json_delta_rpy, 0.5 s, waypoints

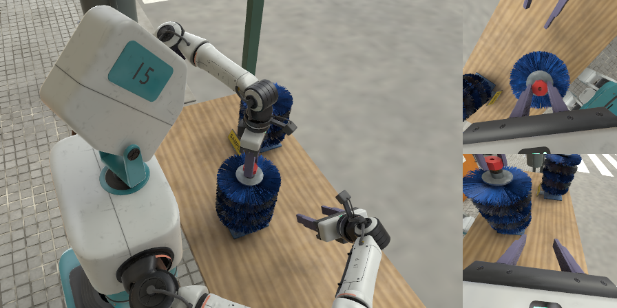R 540 -120 167, 6 70 -71, 100 -9 0, 72. L 414 43 264, 0 0 -100, -71 -70 0, 38. Base. Camera 15 -522 1078, 34 58 -74, 89 -45 6

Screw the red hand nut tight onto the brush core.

{"right": {"position": {"x": -0.1, "y": 0.2, "z": -0.3}}, "left": {"position": {"x": -1.2, "y": 1.7, "z": -0.2}, "rotation": {"roll": 0.0, "pitch": 0.0, "yaw": -63.6}, "grip": 0.22}}
